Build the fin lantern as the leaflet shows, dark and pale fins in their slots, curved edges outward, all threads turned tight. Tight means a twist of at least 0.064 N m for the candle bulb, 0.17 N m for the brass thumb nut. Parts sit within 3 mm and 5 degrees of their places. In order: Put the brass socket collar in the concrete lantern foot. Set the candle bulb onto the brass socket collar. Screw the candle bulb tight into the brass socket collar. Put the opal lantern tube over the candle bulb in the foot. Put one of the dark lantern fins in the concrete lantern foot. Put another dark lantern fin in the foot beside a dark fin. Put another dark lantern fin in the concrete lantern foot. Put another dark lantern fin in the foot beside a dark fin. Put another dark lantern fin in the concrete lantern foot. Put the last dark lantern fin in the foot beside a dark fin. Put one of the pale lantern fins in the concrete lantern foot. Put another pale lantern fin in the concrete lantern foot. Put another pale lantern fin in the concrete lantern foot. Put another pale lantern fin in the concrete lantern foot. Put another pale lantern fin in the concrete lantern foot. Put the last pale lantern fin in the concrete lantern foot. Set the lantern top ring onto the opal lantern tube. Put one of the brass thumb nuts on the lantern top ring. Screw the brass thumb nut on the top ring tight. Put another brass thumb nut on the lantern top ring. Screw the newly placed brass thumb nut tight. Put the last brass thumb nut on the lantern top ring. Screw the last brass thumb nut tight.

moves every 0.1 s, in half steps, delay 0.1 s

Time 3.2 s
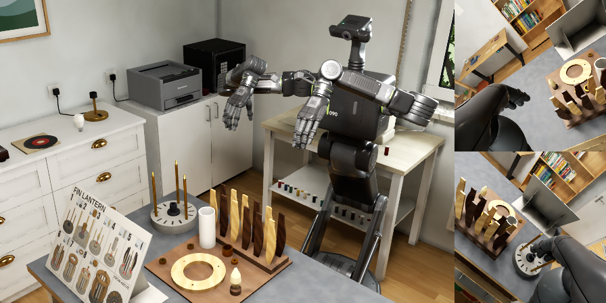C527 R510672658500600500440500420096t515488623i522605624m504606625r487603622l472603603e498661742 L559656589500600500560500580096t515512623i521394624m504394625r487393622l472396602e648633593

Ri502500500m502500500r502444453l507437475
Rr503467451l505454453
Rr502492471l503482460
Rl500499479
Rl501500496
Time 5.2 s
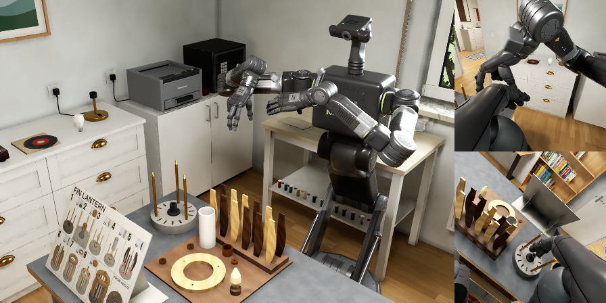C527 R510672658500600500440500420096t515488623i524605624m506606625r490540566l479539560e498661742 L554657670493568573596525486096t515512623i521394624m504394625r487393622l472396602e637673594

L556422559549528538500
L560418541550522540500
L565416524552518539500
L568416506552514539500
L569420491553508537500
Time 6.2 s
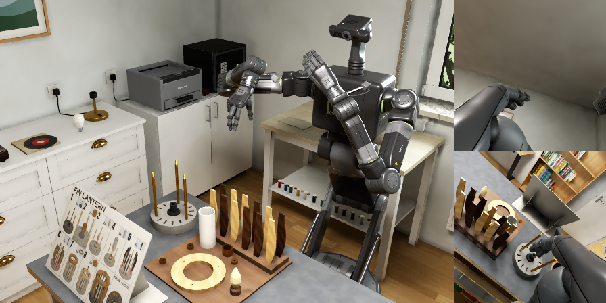C527 R510672658500600500440500420096t515488623i524605624m506606625r490540566l479539560e498661742 L584618672488485598556581519096t515512623i521394624m504394625r487393622l472396602e638712615

L569466430547490526500
L558476436541490522500
L548486448531490517500
L533492466520492510500
L518496483510498505500
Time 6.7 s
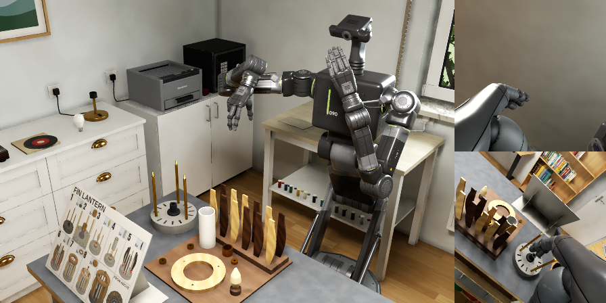C527 R510672659500600500440500420096t515488623i524605624m506606625r490540566l479539560e498661742 L599610655485449585536577553096t515512623i521394624m504394625r487393622l472396602e640727635

hold
L502500499
hold
hold
R504498499
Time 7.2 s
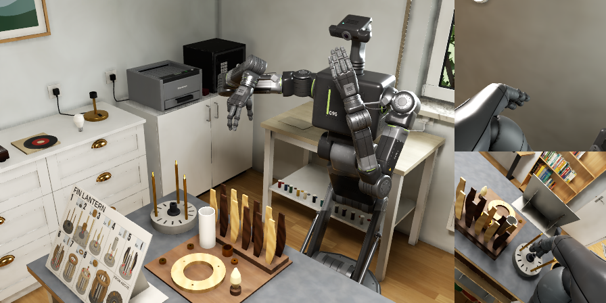C527 R510672658500600500440500420096t515488623i524605624m506606625r490540566l479539560e498661742 L600610654486447584536576554096t515512623i521394624m504394625r487393622l472396602e640727636

R509500495499500496500
R514502491495498491500
R521504487492498484500
R528506482490498478500
R535506478486498473500
R542504475484500467500
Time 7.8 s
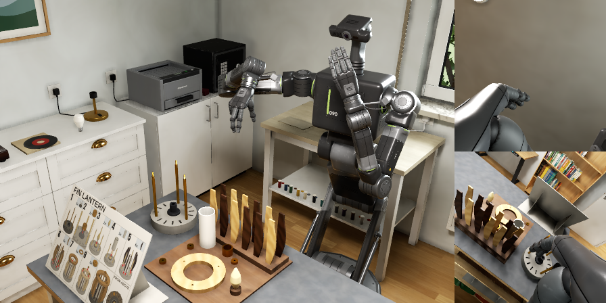C527 R514673656510599495441503420096t515488623i524605624m506606625r490540566l479539560e498662742 L600610654486448584536576554096t515512623i521394624m504394625r487393622l472396602e640727636

R548500473484500459500
R555496470481500451500e502516512
R557490470479502444500e503516516
R559480469479506438500e503520516
R557468470480508429500e504524511
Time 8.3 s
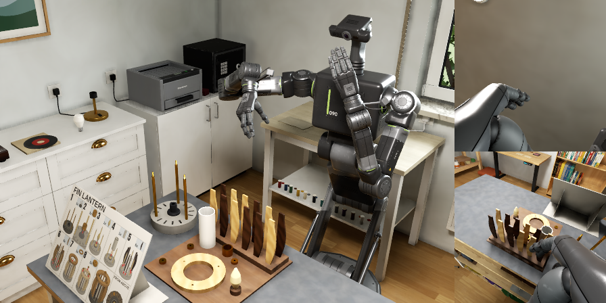C527 R527673648546587481443512419096t515488623i524605624m506606625r490540566l479539560e498667743 L600610654486448584536576554096t515512623i521394624m504394625r487393622l472396602e640727636

R552456472480510422500e506526511
R541444473480512416500e507528514
R529432473481516409500e508530516
R511422475483518400500e508528518
R491416480484522393500e510528522
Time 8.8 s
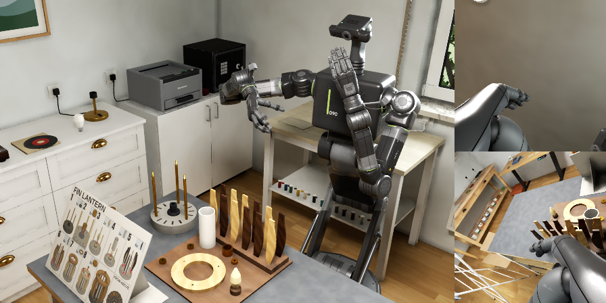C527 R541656639589525461454539420096t515488623i524605624m506606625r490540566l479539560e500675747 L600610654486448584536576554096t515512623i521394624m504394625r487393622l472396602e640727636

R465412485487524388500e510528524
R439414489489524383500e512528523
R413424494490524379500e513526525
R392438501490524372500e514524527
R376458509492522367500
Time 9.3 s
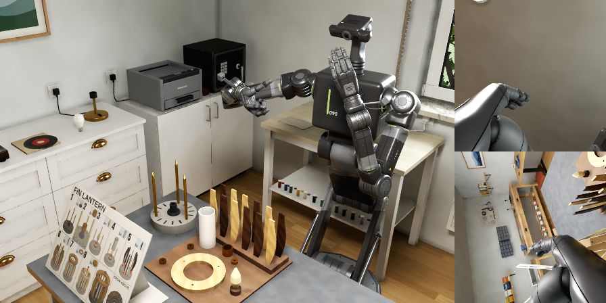C527 R525633636558438446491561421096t515488623i524605624m506606625r490540566l479539560e503681753 L600610654486448584536576554096t515512623i521394624m504394625r487393622l472396602e640727636

R364480517494520365500
R362506524493518363500
R363534532492518359500
R370560541490522362500
R376580551488526367500
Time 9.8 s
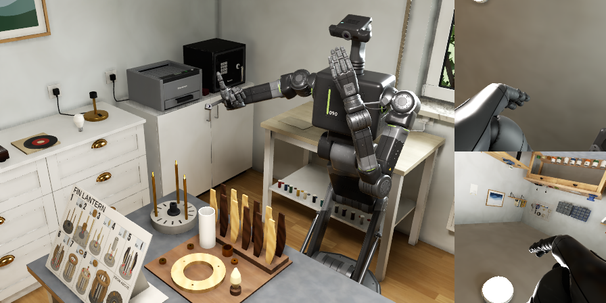C527 R490631641465422448538539416096t515488623i524605624m506606625r490540566l479539560e505684759 L600610654486448584536576554096t515512623i521394624m504394625r487393622l472396602e640727636

R379594567488534373500e514506533
R381600585492544384500e513502531
R387596602498550401500e512498530
R391582620506554418500e511492532
R399566636512552430500e511488532
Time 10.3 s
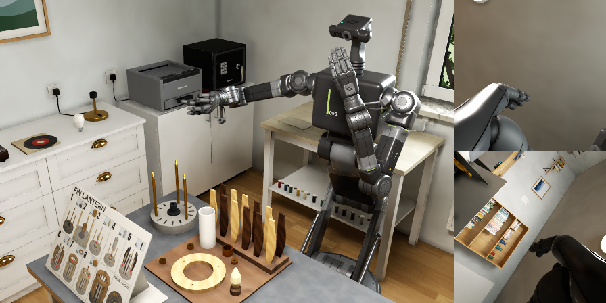C527 R455657660403496476524492403096t515488623i524605624m506606625r490540566l479539560e508684767 L600610654486448584536576554096t515512623i521394624m504394625r487393622l472396602e640727636

R413548642516544442500e510486530
R432536640518536447500e510484528
R456528629517526450500e508484523
R477524618514520449500e508484523
R498524604509512446500e507484521
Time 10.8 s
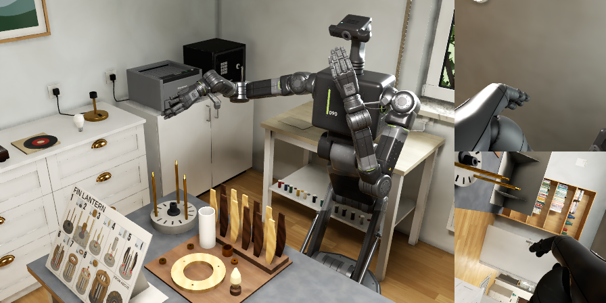C527 R435674699415551515485504401096t515488623i524605624m506606625r490540566l479539560e512680776 L600610655486448584536576554096t515512623i521394624m504394625r487393622l472396602e640727636

R513522593503508446500e507482521
R527520579498504446500e507482519
R536516568494500447500e506484517
R543512557493498448500e508488516
R548506547489498451500e508486516
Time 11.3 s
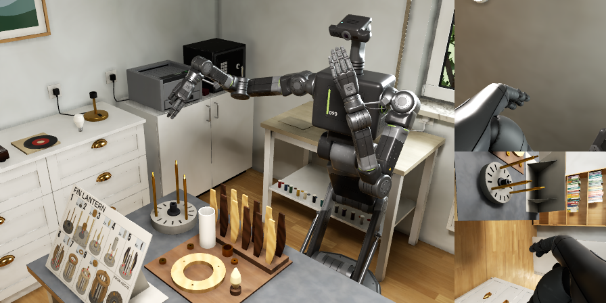C527 R440681719445582518485511402096t515488623i524605624m506606625r490540566l479539560e513678780 L600610655486448584536576554096t515512623i521394624m504394625r487393622l472396602e640727636

R548500541489496455500e507488514
R546496535490494459500e506488513
R544492529490494465500e504488511
R540488524490494470500e506492511
R535488522491494474500e503490508
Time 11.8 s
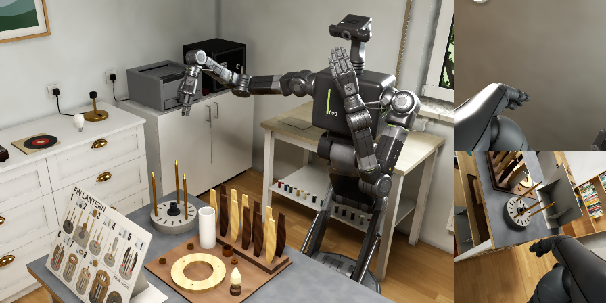C527 R454683730482598507493506400096t515488623i524605624m506606625r490540566l479539560e516675784 L600610655486448584536576554096t515512623i521394624m504394625r487393622l472396602e640727636

R529486517492496477500e502490506
R524488515494496483500e502492506
R520492510495496487500
R515492506497496491500
hold
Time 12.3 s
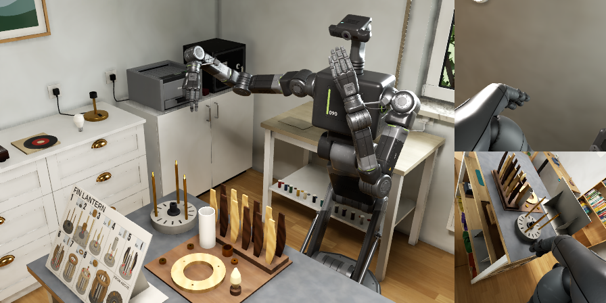C527 R461680734498600500497500400096t515488623i524605624m506606625r490540566l479539560e516674785 L600610655486448584536576554096t515512623i521394624m504394625r487393622l472396602e640727636

R503496501
R502498499
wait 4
R503496497
hold
R503496497
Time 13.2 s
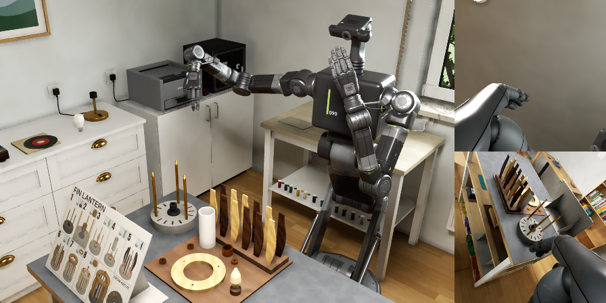C527 R462680734500600500498500400096t515488623i524605624m506606625r490540566l479539560e516674785 L600610655486448584536576554096t515512623i521394624m504394625r487393622l472396602e640727636

hold
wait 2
B500499502
B499497508
B498495516
B497492524
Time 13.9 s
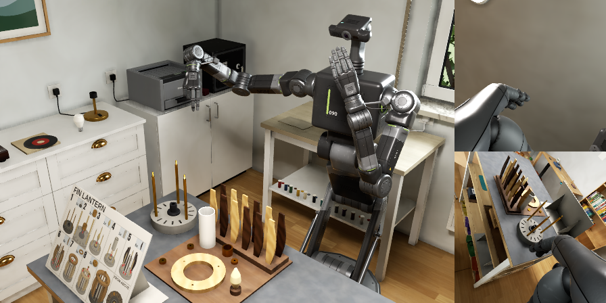C527 R461680732500600500500500400096t515488623i524605624m506606625r490540566l479539560e515674785 L600610655485448584535576554096t515512623i521394624m504394625r487393622l472396602e640727637

B496489531
B495486537
B495484543
B494482550
B494481556
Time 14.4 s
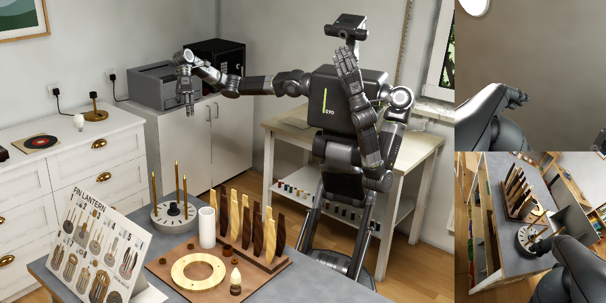C527 R454680715500600500514500401096t515488623i524605624m506606625r490540566l479539560e502674776 L603610658473448581527576559096t515512623i521394624m504394625r487393622l472396602e644727645

B493479561
B493476566
B492474571
B492474574
B492473577
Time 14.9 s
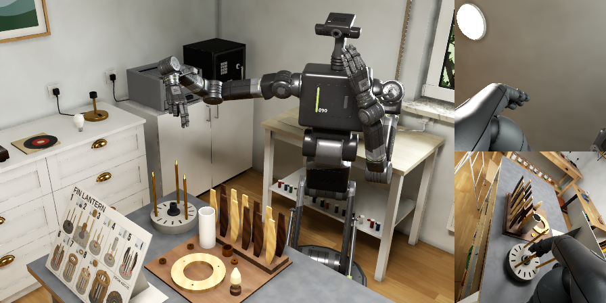C527 R448680683500600500538500408096t515488623i524605624m506606625r490540566l479539560e480674754 L607610664454448572512576563096t515512623i521394624m504394625r487393622l472396602e650727661

B492471580
B491471581
B491471583
B491470584
B491471581
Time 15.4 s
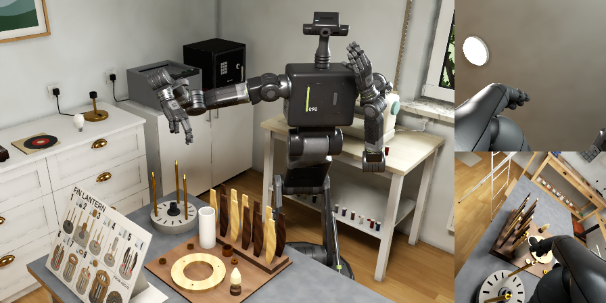C527 R453680642500600500565500424096t515488623i524605624m506606625r490540566l479539560e461674720 L609610673434448554492576564096t515512623i521394624m504394625r487393622l472396602e652727683

B491471582
B492471581
B492472577
B492474574
B492476570
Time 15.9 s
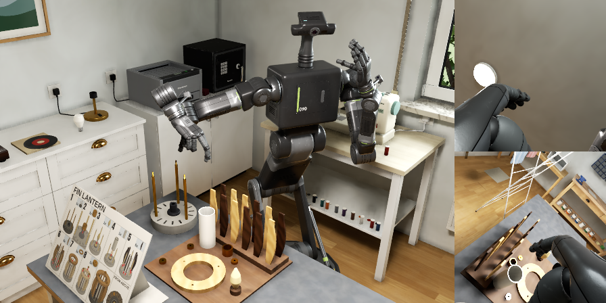C527 R469680605500600500585500447096t515488623i524605624m506606625r490540566l479539560e453674681 L608610682421448531473576558096t515512623i521394624m504394625r487393622l472396602e646727704

B493477566
B493478560
B494480555
B494482550
B495485544
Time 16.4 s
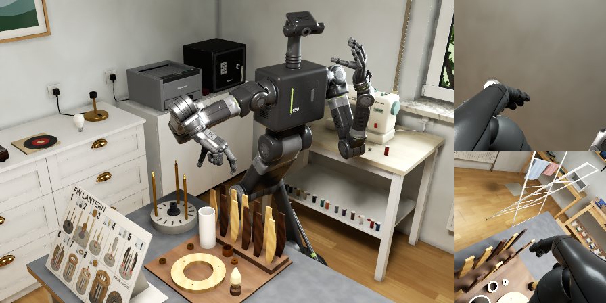C527 R490680579500600500595500470096t515488623i524605624m506606625r490540566l479539560e457674646 L606610689415448510459576550096t515512623i521394624m504394625r487393622l472396602e635727722

B496487537
B496489531
R504498501 B497492523
B498495516
B499497508
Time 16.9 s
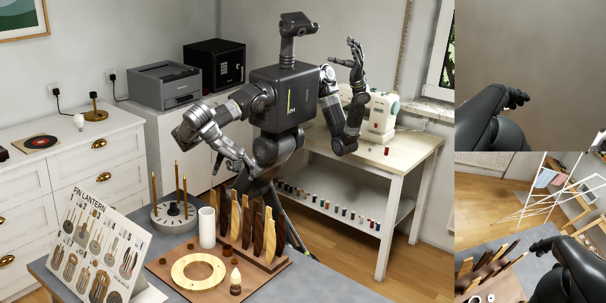C527 R501680570500600500598500480096t515488623i524605624m506606625r490540566l479539560e461674633 L605610691415448501454576545096t515512623i521394624m504394625r487393622l472396602e630727727

hold
hold
hold
R494496494504512501500
R485492486508524499500
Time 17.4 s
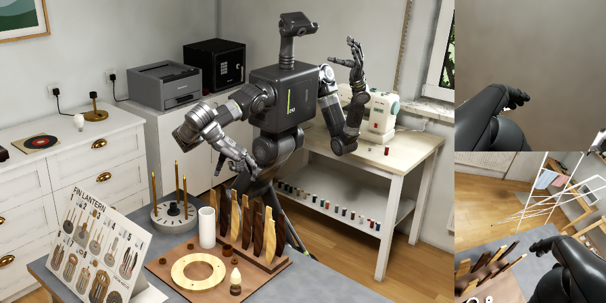C527 R502680570500600500598500480096t515488623i524605624m506606625r490540566l479539560e461674632 L605610692415448501453576545096t515512623i521394624m504394625r487393622l472396602e630727728

R475488477513538500500
R467486473515550499500
R459482468518562498500
R454482465520568495500
R452480464520570495500
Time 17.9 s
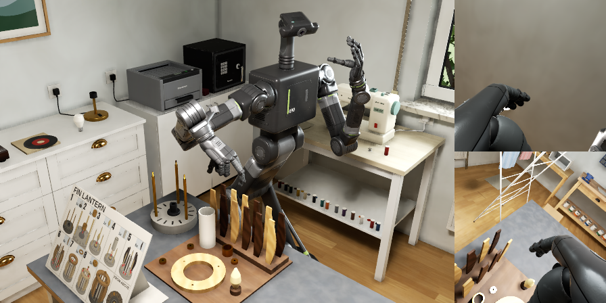C527 R494677563505599513581504442096t515488623i524605624m506606625r490540566l479539560e461672632 L605610691415448501454576545096t515512623i521394624m504394625r487393622l472396602e630727727

R450482466519570493500
R449482469518570492500
R448484471519572489500
R446484472519572489500
R446484472517570488500
